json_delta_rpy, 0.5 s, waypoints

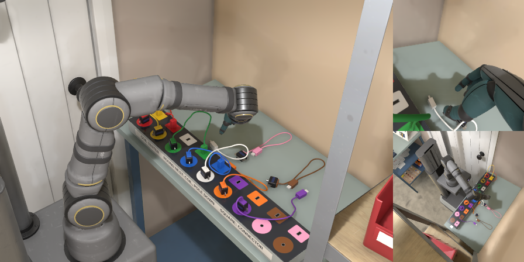R 472 -5 961, -19 34 -92, 94 35 -6, 21, tips 12 16 104, 13 62 105, 5 36 62. Base. Camera -251 -778 1838, 48 59 -65, 78 -62 1

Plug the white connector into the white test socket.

{"arm": {"position": {"x": -3.5, "y": 7.9, "z": -46.2}, "rotation": {"roll": 5.6, "pitch": 14.2, "yaw": -27.8}, "thumb": {"thumb_x": 0.1, "thumb_y": 0.1, "thumb_z": 0.0}, "index": {"index_x": -0.1, "index_y": -0.3, "index_z": 0.0}, "middle": {"middle_x": -0.1, "middle_y": 0.1, "middle_z": 0.2}}, "base": {"forward": 0.0, "left": -0.2, "turn_left": 0.0}}
